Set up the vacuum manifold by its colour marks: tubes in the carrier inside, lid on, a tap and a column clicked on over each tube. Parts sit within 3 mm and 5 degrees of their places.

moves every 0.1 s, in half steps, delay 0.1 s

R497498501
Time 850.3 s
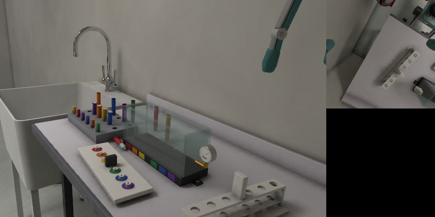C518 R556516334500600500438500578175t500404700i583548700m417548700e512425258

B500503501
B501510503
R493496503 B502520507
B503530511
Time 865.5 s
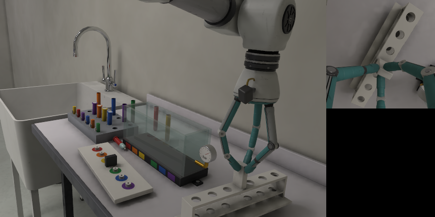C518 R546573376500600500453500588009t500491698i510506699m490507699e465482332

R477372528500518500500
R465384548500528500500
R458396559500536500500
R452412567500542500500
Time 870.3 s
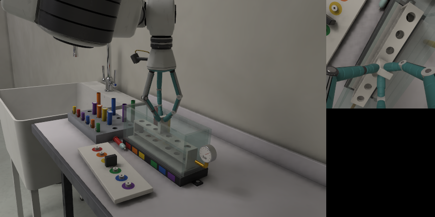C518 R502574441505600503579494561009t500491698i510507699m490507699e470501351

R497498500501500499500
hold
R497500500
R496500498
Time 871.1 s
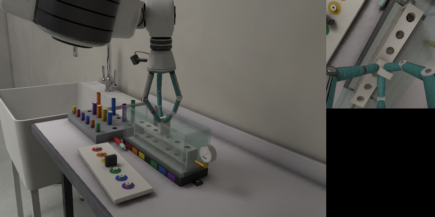C518 R503575441505600504579494561009t500491698i510507699m490507699e470501351

Rt500499500i501501500m499500500
Rt500498500i501501500m499501500
Rt500498500i501501500m499501500
Rt500494500i504502500m496502500
Rt500494501i504502500
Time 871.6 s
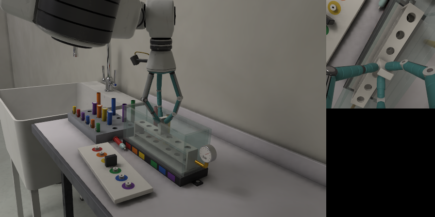C518 R503575441505600504579494561015t500488698i513508699m487509699e470501351

Rt500495501i503501500
Rt500496501m499500500
Rt500495501
R496492498t500495501
R494486500t500494501
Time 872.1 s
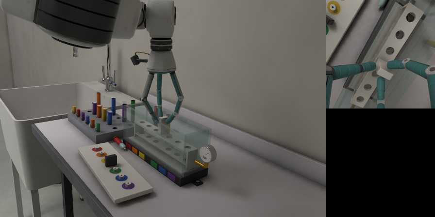C518 R503575441505600504579494561024t500484699i517510699m483510699e470501351

R494474500t500494501
R494462500
R494452502t500496501
R489448512t500499500
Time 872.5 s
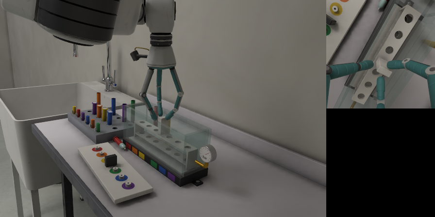C518 R502571441505600504579494561027t500478700i517510699m483510699e470500351

R474454540t500502500
R456464568499500501500e514518560
R442474594
R434484610497500503500
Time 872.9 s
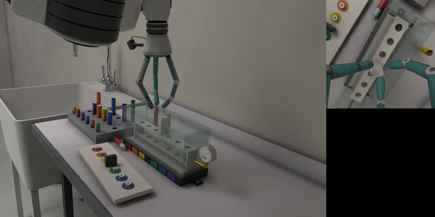C518 R499565446505600504579494561027t500479700i517510699m483510699e471501355

R430494616497500503500
R427502619497500503500
R427508619497500503500
R428512618
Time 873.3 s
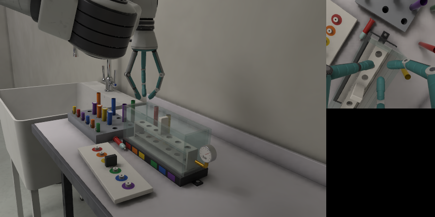C518 R487564467503600502579496561026t500479700i517510699m483510699e473508374

R428518615497500503500
R430526614
R431536609500500503500
R438544598500500503500e471522590
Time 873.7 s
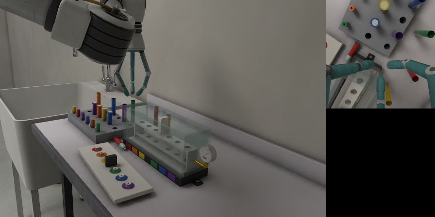C518 R477567484501600500579499561026t500479700i517510699m483510699e470514395

R452548572
R469544546
R485530522
R491516508
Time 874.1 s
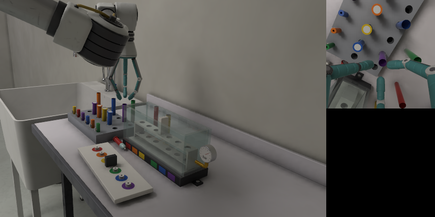C518 R468575499500600499579500561026t500479700i517510699m483510699e465517408

R496504501
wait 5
R499498499
hold
hold
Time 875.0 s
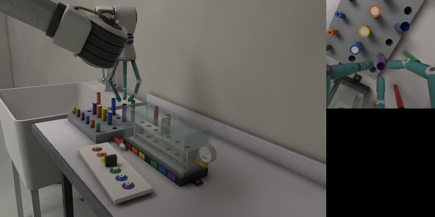C518 R468577499500600500579500561026t500479700i517510699m483510699e465518408

hold
R496504498
R497512500500498500500
R497520500
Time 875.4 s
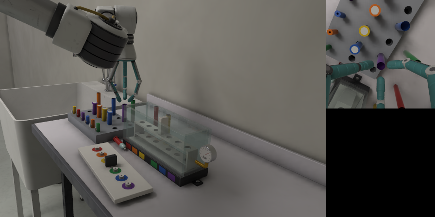C518 R468577499500600500579500561026t500479700i517510699m483510699e465518408

R497524500
R497524500
R497520500
hold
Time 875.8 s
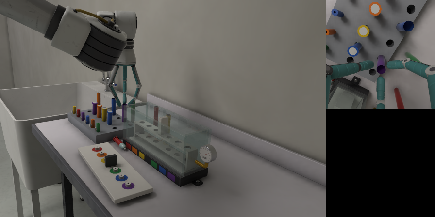C518 R468582499500600500579500562026t500479700i517510699m483510699e464520408

R497504500
hold
Rt500504499i498499500m502499500
Rt500506499i496497500m504498500
